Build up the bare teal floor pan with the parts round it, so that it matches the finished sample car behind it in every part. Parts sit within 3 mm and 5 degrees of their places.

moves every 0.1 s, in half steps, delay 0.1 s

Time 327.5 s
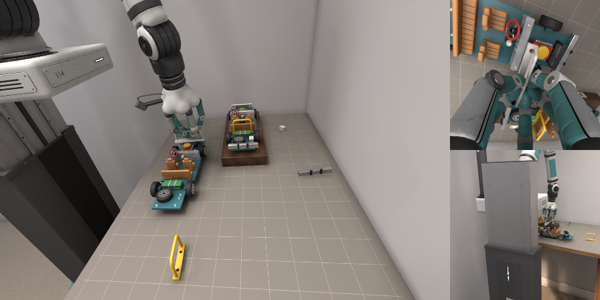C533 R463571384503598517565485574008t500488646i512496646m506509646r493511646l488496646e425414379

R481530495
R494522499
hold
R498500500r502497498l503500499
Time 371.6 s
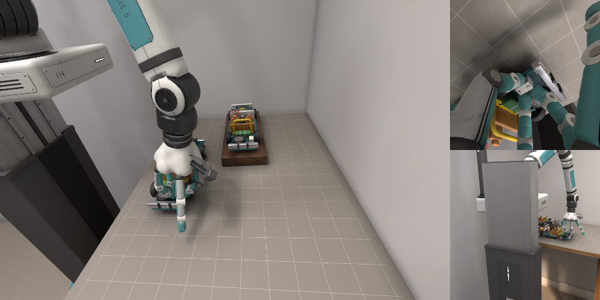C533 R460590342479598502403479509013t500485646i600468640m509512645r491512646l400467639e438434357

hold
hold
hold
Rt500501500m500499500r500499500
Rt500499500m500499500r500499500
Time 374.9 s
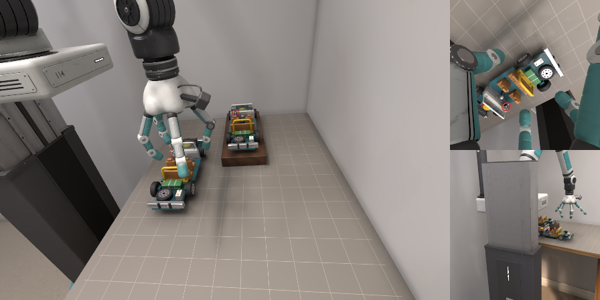C533 R468558346500600500400500509089t500447647i613463629m531543646r469543647l388464629e417410368

hold
hold
hold
hold
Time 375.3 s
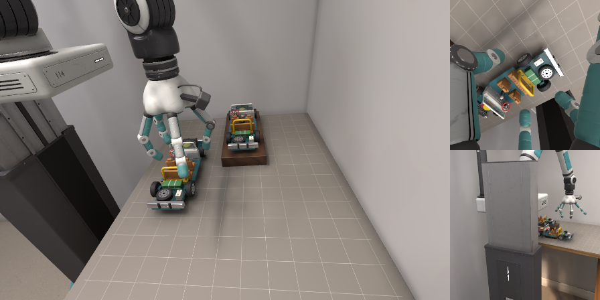C533 R468558346500600500400500509090t500447647i613463629m531543646r469543647l388464629e417410368

done
